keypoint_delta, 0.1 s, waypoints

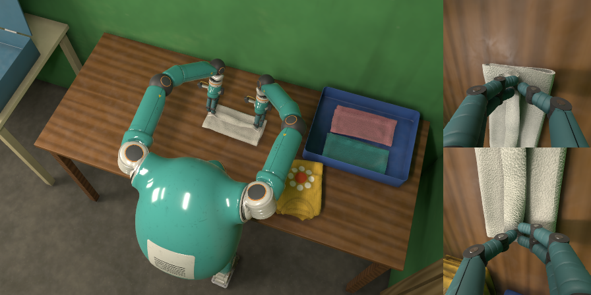R 106 1729 1000, -12 94 -32, 35 34 87, 0, tips 0 -9 143, 12 9 146, -12 8 145. L -99 1731 1089, -12 94 -32, 35 34 87, 1, tips 0 10 143, 12 -6 144, -12 -11 146. Base. Camera 1775, -3 89 46, 100 3 0

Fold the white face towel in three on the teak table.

R498497499496499487520513546t500483502i500515501m500514501 L500497500518511544495498488t500516502i500485502m500487501 B500500500
